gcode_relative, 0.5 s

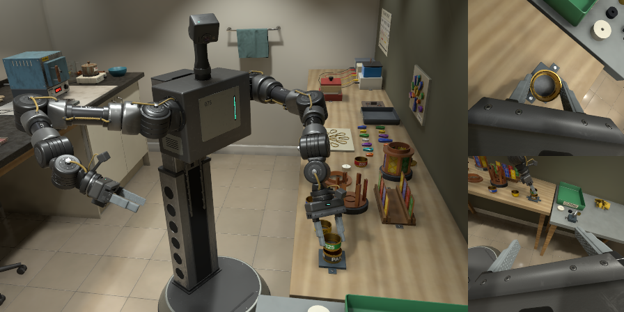R 312 -523 1105, 73 51 -46, 68 -62 39, 110. L 686 -117 922, 45 -28 -85, -52 -85 0, 55. Base. Camera 1164 -1028 1673, -63 66 -42, 74 67 -5

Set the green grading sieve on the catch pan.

T2 G91 G1 X4.9 Y-2.4 Z-6.7 A0.0 B0.0 C0.0 S46.0
